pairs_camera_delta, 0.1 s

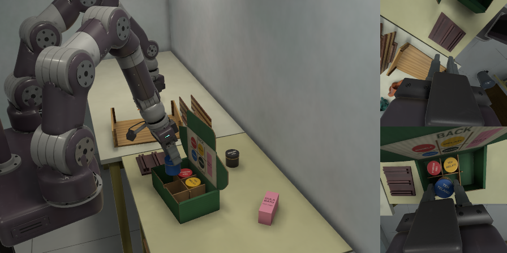R -54 93 1256, 31 78 55, 45 39 -81, 48. L -134 -58 1418, 4 89 46, -74 33 -58, 21. Base. Camera 821, -4 -88 -47

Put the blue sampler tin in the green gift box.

R: position x=-19 y=+1 z=+29 rotation rx=+0.7 ry=-0.1 rz=-0.2 grip=-3 | L: position x=+0 y=+0 z=+1 | base forward=+0 left=+0 turn_left=+0.0
